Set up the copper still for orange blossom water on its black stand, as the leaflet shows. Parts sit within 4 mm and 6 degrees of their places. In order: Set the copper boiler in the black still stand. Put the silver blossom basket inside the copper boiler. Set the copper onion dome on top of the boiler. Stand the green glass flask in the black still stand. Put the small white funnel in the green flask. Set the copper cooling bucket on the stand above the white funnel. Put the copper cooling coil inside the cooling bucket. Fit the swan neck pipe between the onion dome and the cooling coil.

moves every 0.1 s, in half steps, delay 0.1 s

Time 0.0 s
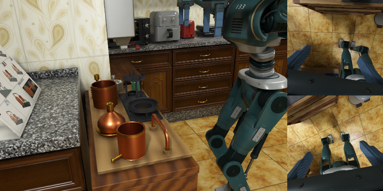C521 R549526552500600500494500600110e556482626 L557525457499600500494500600110e623474423

hold
B501501500
B502504501
B505508503
B507512505
B510516506
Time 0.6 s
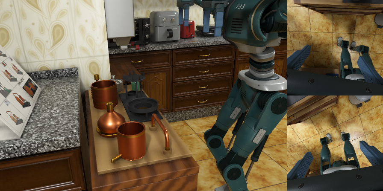C521 R547526549500600500494500600110e554482623 L556524454499600500493500600110e622474420

B512520506
B514523507
B516526509
B517529511
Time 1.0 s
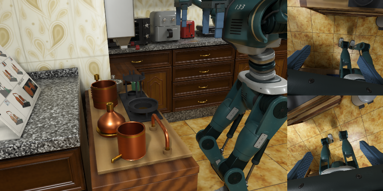C521 R542526537500600500492500600110e547482611 L553524443499600500491500600110e620474410

B519532511
B520535512
B522537512
B523538513
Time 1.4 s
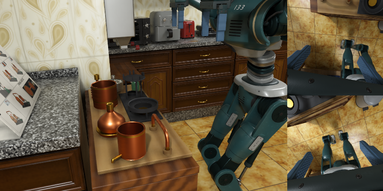C521 R535526519500600500488500599110e537482593 L549524425499600500488500599110e617474395

B523539513
B523540514
B524540514
B524540514
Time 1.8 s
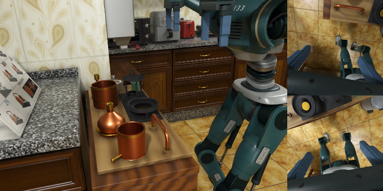C521 R527526498500600500484500599110e527482572 L545524404499600500484500599110e614474377

B523540514
B523539513
B522537513
B521535512
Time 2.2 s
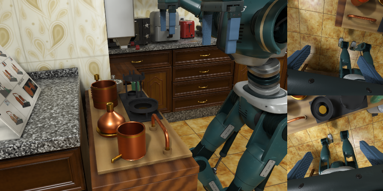C521 R520526477500600500480500598110e517482551 L541525384499600500480500598110e612474359

B520534512
B519532511
B517529510
B515525508
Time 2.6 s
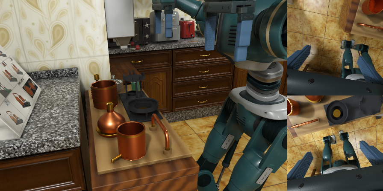C521 R515526459500600500477500597110e510482533 L539525367500600500477500597110e611474345

B513521507
B511518506
B509515505
B507511504
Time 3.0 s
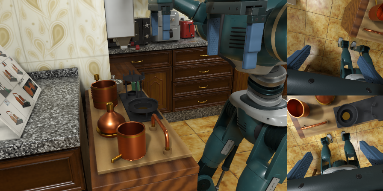C521 R512526449500600500475500597110e505482523 L538525357500600500475500597110e610474336

B504507503
hold
hold
hold
